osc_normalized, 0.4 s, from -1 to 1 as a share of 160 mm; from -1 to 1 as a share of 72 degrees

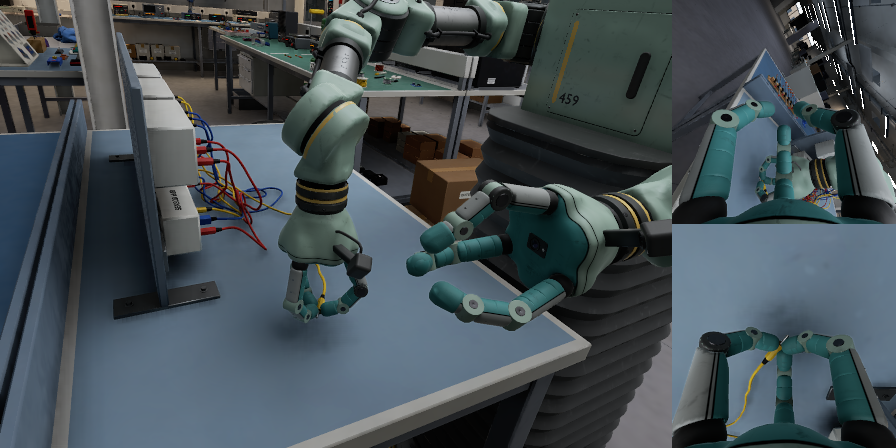R 580 35 30, 3 7 -100, 89 -45 -1, 3, tips 0 -15 132, 5 3 133, -6 4 132. L 570 221 215, 98 -14 -10, 10 -1 99, 26, tips 0 21 147, 18 -10 146, -18 -11 146. Base. Camera 771 426 384, -42 -78 -46, -90 44 8

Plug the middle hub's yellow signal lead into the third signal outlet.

[-0.302, -0.078, 0.455, 0.000, -0.008, -0.051, 1.00, 0.000, 0.000, 0.000, 0.000, 0.000, 0.000, 0.000, 0.000, 0.000, -0.030, -0.175, -0.001, 0.000, 0.000, 0.000, 0.63, 0.000, 0.000, 0.000, 0.000, 0.000, 0.000, 0.000, 0.000, 0.000, 0.000, 0.000, 0.000]
